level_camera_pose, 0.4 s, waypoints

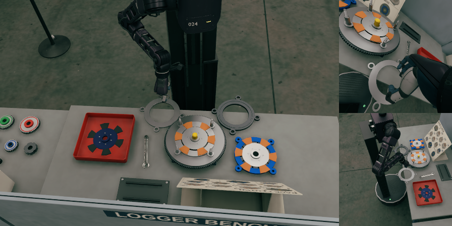R -98 1196 959, 14 97 22, -26 25 -93, 31, tips 13 9 91, 13 70 91, 5 37 63, -9 34 55, -18 33 50. Base. Camera 2170, -6 81 58, 100 7 0
R475799490514597522474525407031t500500500i500500500m500500500r500500500l500500500 B500500500

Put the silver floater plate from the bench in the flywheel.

R472812499509594532486533407031t500499500i499500501m500499500r500500499
